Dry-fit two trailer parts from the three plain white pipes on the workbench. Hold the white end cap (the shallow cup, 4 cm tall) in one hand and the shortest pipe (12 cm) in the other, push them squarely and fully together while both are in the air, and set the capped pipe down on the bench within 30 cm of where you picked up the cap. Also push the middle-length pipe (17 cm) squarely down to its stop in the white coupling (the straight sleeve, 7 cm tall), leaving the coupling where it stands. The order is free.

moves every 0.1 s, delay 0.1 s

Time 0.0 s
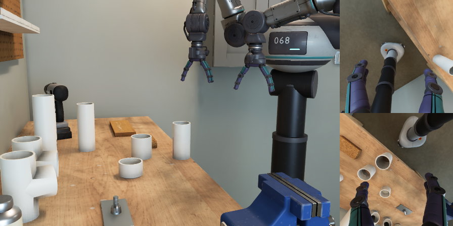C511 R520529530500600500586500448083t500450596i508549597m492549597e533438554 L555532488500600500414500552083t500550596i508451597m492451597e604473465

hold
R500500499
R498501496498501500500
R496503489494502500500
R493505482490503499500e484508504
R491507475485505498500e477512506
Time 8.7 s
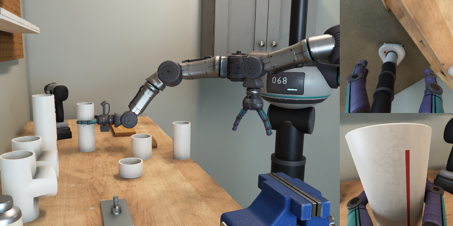C511 R419569559400500491491500600048t500467596i508527597m492527597e499528568 L555561488500600500414500552083t500550596i508451597m492451597e604503465

Rt500507500i500495500m500495500
Rt500524495i500482496m500482496
Rt500538485i500472490m500471490
Rt500539481i500468487m500468487
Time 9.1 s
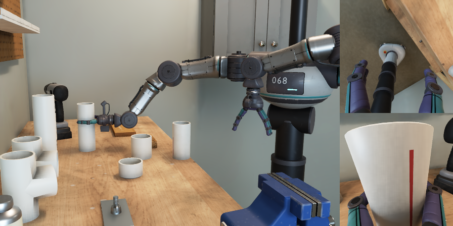C511 R419569559400500491491500600043t500471596i508525597m492525597e499528568 L555561488500600500414500552083t500550596i508451597m492451597e604503465

R500499500t500536481i500465484m500465484
R500496500
R502491499
R508484497501497499500 L501500500
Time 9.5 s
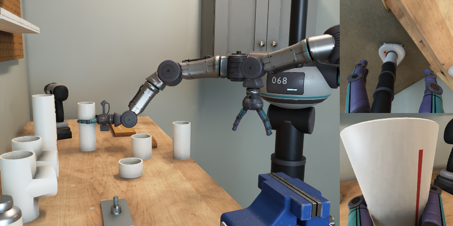C511 R419568559400500491491500600035t500476594i508522596m492522596e499528568 L555561488500600500414500552083t500550596i508451597m492451597e604503465

R516480494501494498500e511489548
R522482490501491497500e525513564
R524481485501489497500
R525478485501489498500
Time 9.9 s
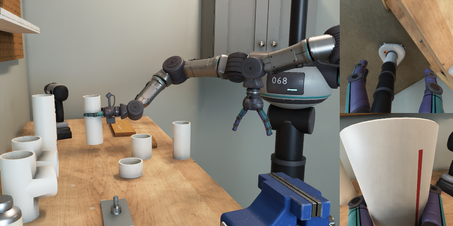C511 R426562556402505482482499598035t500476594i508522596m492522596e505526586 L555561488500600500414500552083t500550596i508451597m492451597e604503465

R530475484501487498500
R537472482502485497500
R541473480503483497500
R542477479503482496500
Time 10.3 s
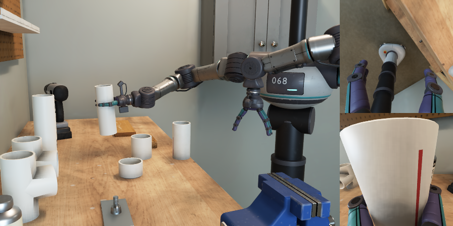C511 R440551548408509463463499593035t500476594i508522596m492522596e516533601 L555561488500600500414500552083t500550596i508451597m492451597e604503465

R542485478502482495500
R542492477502482495500
R541497478502482495500
R537500479503484495500
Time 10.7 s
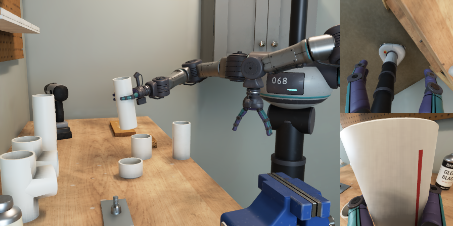C511 R456546539419516443442499582035t500476594i508522596m492522596e523528608 L555561488500600500414500552083t500550596i508451597m492451597e604503465

R527504483503488496500
R516507487502492496500
R506508492502495497500
R501507496
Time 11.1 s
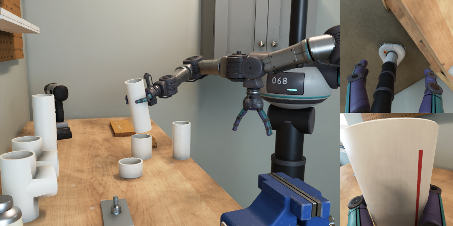C511 R469548531433523430428500569035t500476594i508522596m492522596e524524609 L555561488500600500414500552083t500550596i508451597m492451597e604503465

R499504499501500499500
hold
hold
R500505500
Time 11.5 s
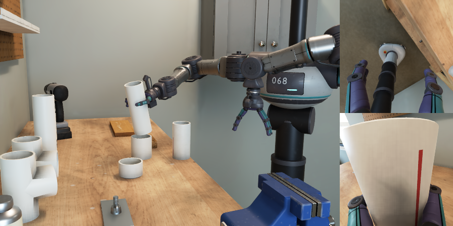C511 R468550531434525430427500569035t500476594i508522596m492522596e523524608 L555561488500600500414500552083t500550596i508451597m492451597e604503465

R499510499
R498508497
R497503496
R496500496
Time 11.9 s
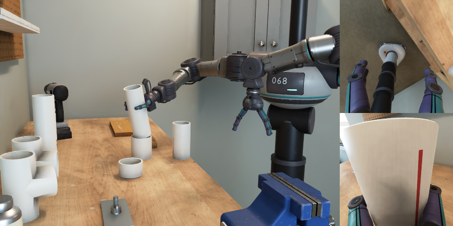C511 R468553530434525430427500569035t500476594i508522596m492522596e522527607 L555561488500600500414500552083t500550596i508451597m492451597e604503465

R496499496
R498501499500500501500
R502504502498500502500
R505503505495500505500
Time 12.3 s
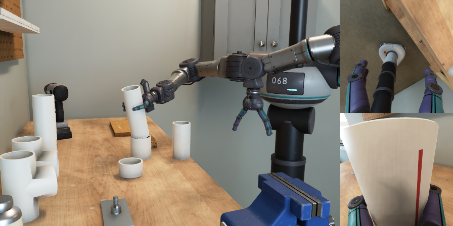C511 R466553529433524429427500569035t500476594i508522596m492522596e521527606 L555561488500600500414500552083t500550596i508451597m492451597e604503465

R507502508492500508500
R509502510490500510500
R510502510489500510500
R507501505493500506500
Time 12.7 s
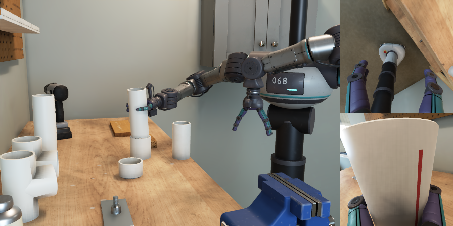C511 R469554532431507428427500569035t500476594i508522596m492522596e529540608 L555561488500600500414500552083t500550596i508451597m492451597e604503465

R503500501
hold
hold
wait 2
R500504500
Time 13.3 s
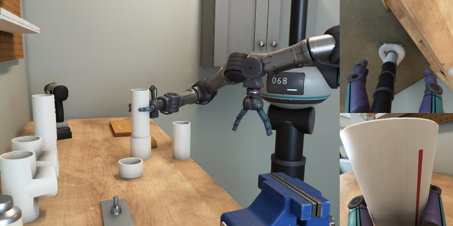C511 R471555533431502427427500569035t500476594i508522596m492522596e534548608 L555561488500600500414500552083t500550596i508451597m492451597e604503465

R500508500
R500510500t500535483
R500511501
R501510500
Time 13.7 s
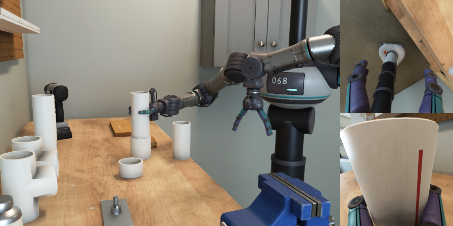C511 R470557533431502427427500569035t500476594i508522596m492522596e535551607 L555561488500600500414500552083t500550596i508451597m492451597e604503465

R501509500
hold
hold
hold
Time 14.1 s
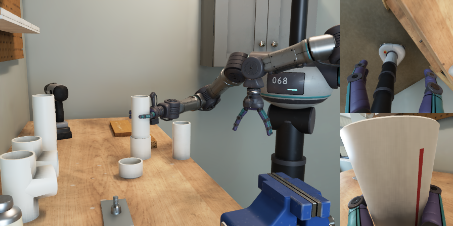C511 R471560533431501427427500569035t500476594i508522596m492522596e537554605 L556561488500600500414500552083t500550596i508451597m492451597e604503465

Rt500528490i500474490m500473490
Rt500510498i500490498m500490498
R500502501t500499500i500500501m500500501
R500501501
R500500500499500500500t500501500i500501500m500501500
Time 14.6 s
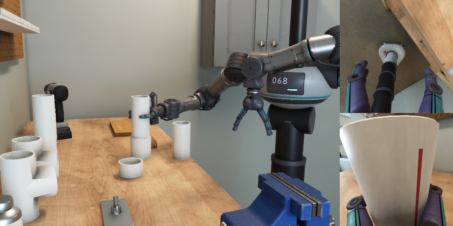C511 R471560533431502427427500569040t500472594i508524596m492524596e537554606 L556561488500600500414500552083t500550596i508451597m492451597e604503465

R501500500t500502500
R501500501t500499500i500502499m500502499
R501500501500500500500t500495501i500507500m500507500
Rt500490501i500512500m500512500
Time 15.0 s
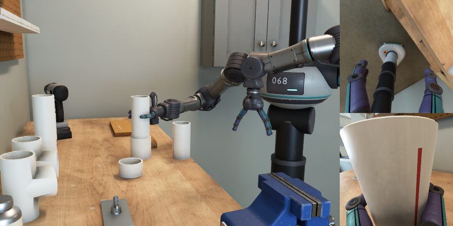C511 R471560533431501427427500569043t500472594i508526596m492526596e537554606 L556561488500600500414500552083t500550596i508451597m492451597e604503465

R501500502t500486501i500515500m500514500
R505500505t500488500i500512500m500512500
R509499509t500490500i500510500m500510500
R510499510t500492500i500510500m500510500
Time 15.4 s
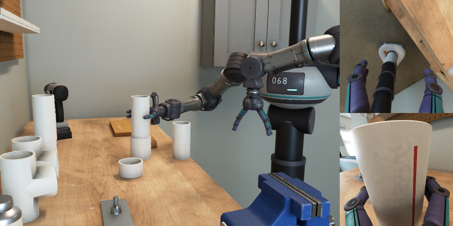C511 R472560535431501427427500569073t500457595i508541596m492541596e539555606 L555561488500600500414500552083t500550596i508451597m492451597e604503465

R510499510
R509500510e512496506
R509500510e509491508
R509500510i500500501e507487509
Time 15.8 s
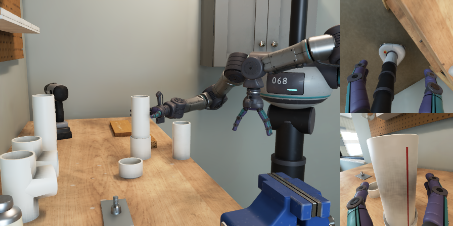C511 R476560539431501427427500569083t500451596i508550596m492549596e545554609 L555561488500600500414500552083t500550596i508451597m492451597e604503465

R514500515500499500500e504470516
R524499521500496500500e499445523
R533499523500491500500i500499500e492430519
R537500521499486500500e485429509
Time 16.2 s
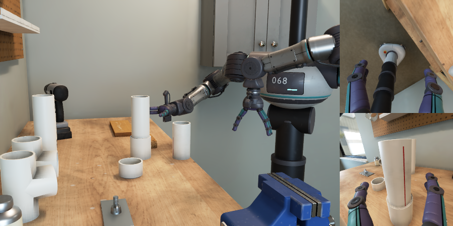C511 R484560547434501425425499566083t500450596i508550597m492549596e547540616 L555561488500600500414500552083t500550596i508451597m492451597e604503465

R539502518499483500500e480441498
R540506515499483500500e483462494
R540512510499485500500e491486496
R539519505500488500500
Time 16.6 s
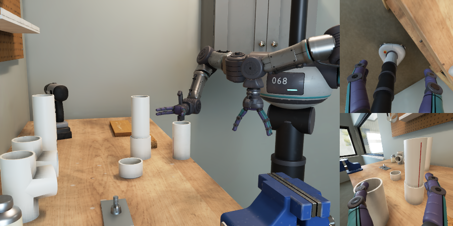C511 R501562554454501411411500546083t500450596i508549597m492549596e540516616 L555561488500600500414500552083t500550596i508451597m492451597e604503465

R533521500500491500500
R523518498500494500500
R513511498500497500500
R506505499
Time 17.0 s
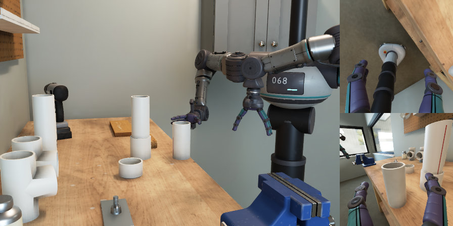C511 R513569554464500407407500536083t500450596i508549597m492549596e538519616 L555561488500600500414500552083t500550596i508451597m492451597e604503465

hold
hold
hold
R497499493t500505500i500496500m500495500
R495499486i500495500m500494500
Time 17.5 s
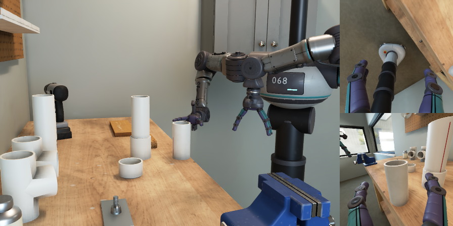C511 R514571554465501406406500535083t500450596i508549597m492549596e537520616 L555561488500600500414500552083t500550596i508451597m492451597e604503465

R493500478t500503501i500499501m500498501e495511498
R491500473t500513502i500491502m500491502e493514497
R490499472t500501500i500499500m500499500e492517495
R491499474t500507501i500495501m500494501e491516494
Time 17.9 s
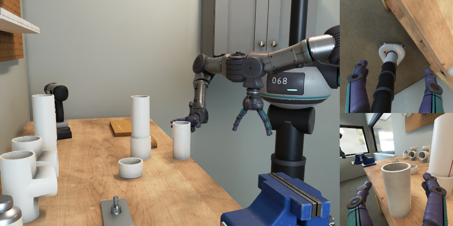C511 R511571545465500406406500535077t500457597i508545598m492544597e535524615 L556561488500600500414500552083t500550596i508451597m492451597e604503465

R492500477t500518500i500486501m500485501e492514495
R493500480t500496499i500502499m500503499e493513495
R494500486e495510496
R496500491t500486498m500510498e497507497
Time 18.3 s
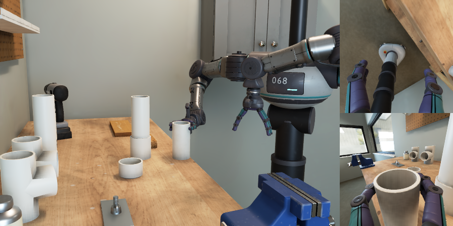C511 R508571535465501406406500535056t500468598i508535599m492535598e532530613 L555561488500600500414500552083t500550596i508451597m492451597e604503465

R499500495t500494499m500504499
hold
hold
hold
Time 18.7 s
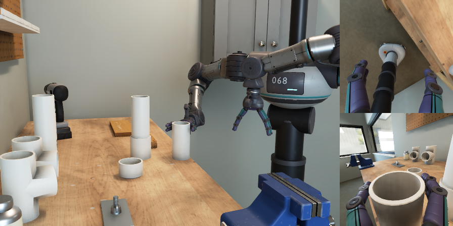C511 R507571532465501406406500535077t500455596i508543597m492544597e531532612 L555561488500600500414500552083t500550596i508451597m492451597e604503465

Rt500504500i500499500m500498500
Rt500505500i500496500m500495500
hold
Rt500503500i500496500m500495500
Rt500502500i500496500m500495500
Rt500502500i500496500m500495500
Rt500502500i500496500m500495500
Rt500503500i500496500m500495500
Ri500496500m500495500
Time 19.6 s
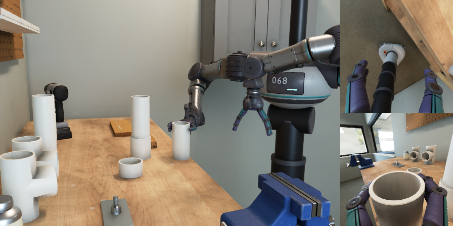C511 R507571532465501406406500535060t500463596i508535597m492533597e531532612 L555561488500600500414500552083t500550596i508451597m492451597e604503465

Rt500503500i500496500m500495500
Rt500503500i500496500m500495500
Rt500504500i500496500m500495500
Rt500504500i500496500m500495500
Rt500504500i500495500m500495500
